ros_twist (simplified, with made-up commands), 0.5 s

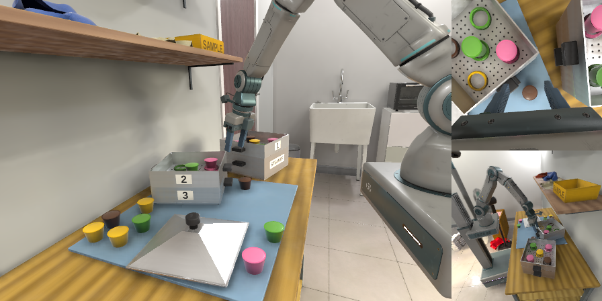R 533 -299 162, 24 -14 -96, -51 -86 0, 63. Camera 402 543 382, 18 -95 -27, -98 -18 -4

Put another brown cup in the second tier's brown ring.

twist: {linear: {x: -0.060, y: 0.030, z: -0.150}, angular: {x: -0.14, y: -0.26, z: 0.17}}
gripper: {position: 0.063}
